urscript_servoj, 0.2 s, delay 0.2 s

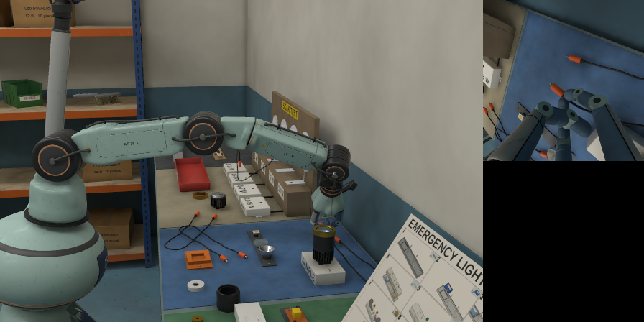R joints 12 66 34 32 75 75, 681 -24 76, 7 48 -88, -9 -87 -48, 16, tips 0 29 102, 8 6 146, -9 5 147. Torso joints 251. Base. Camera 180 -1383 673, 18 95 -27, 98 -19 0
servoj([0.2046, 1.1551, 0.6004, 0.5544, 1.3089, 1.3064])
rq_move(226)
set_thumb([0.000, 0.029, 0.102])
set_index([0.008, 0.006, 0.146])
set_middle([-0.009, 0.005, 0.147])
set_torso([0.251])
set_base([0.000, 0.000, 0.0000])

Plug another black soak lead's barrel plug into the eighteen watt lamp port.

servoj([0.0301, 0.9662, 0.6372, 0.1654, 1.3894, 1.2209])
rq_move(254)
set_thumb([0.000, 0.029, 0.101])
set_index([-0.004, 0.002, 0.141])
set_middle([0.006, 0.001, 0.141])
